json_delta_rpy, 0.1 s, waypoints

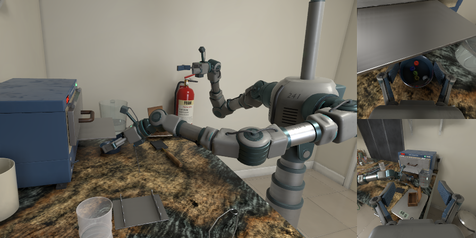R 447 -317 286, 88 48 -7, 48 -88 4, 96. L 796 -49 25, 82 -28 -50, -33 -94 0, 81. Base. Camera 761 779 376, -25 -92 -29, -97 24 6

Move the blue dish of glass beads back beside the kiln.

{"right": {"position": {"x": 0.2, "y": -0.1, "z": -0.1}, "rotation": {"roll": -0.1, "pitch": -0.2, "yaw": 0.0}}, "left": {"position": {"x": -0.5, "y": -0.5, "z": 0.4}, "rotation": {"roll": 0.0, "pitch": 0.2, "yaw": -0.1}, "grip": 1.00}, "base": {"forward": 0.0, "left": -0.7, "turn_left": 0.0}}
